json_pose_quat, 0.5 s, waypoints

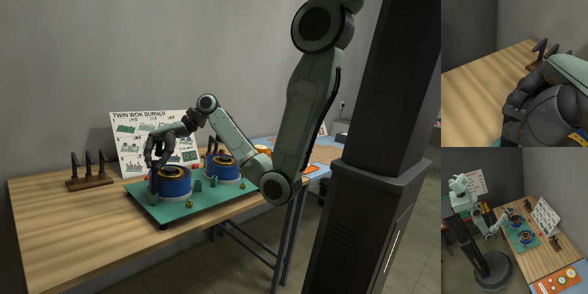R 444 223 181, -23 40 -89, 87 49 -1, 6, tips 18 43 148, 31 68 150, 7 69 149, -13 52 67. Base. Camera -247 589 503, 70 -65 -30, -66 -75 10
{"arm": {"position": [0.444, 0.223, 0.181], "rotation": [0.208, -0.492, -0.837, -0.118], "gripper": 0.006, "thumb": [0.018, 0.043, 0.148], "index": [0.031, 0.068, 0.150], "middle": [0.007, 0.069, 0.149], "ring": [-0.013, 0.052, 0.067]}, "base": [0.000, 0.000, 0.000]}

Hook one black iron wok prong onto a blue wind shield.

{"arm": {"position": [0.445, 0.224, 0.177], "rotation": [0.208, -0.492, -0.837, -0.117], "gripper": 0.000, "thumb": [0.021, 0.063, 0.142], "index": [0.029, 0.058, 0.146], "middle": [0.007, 0.060, 0.145]}}
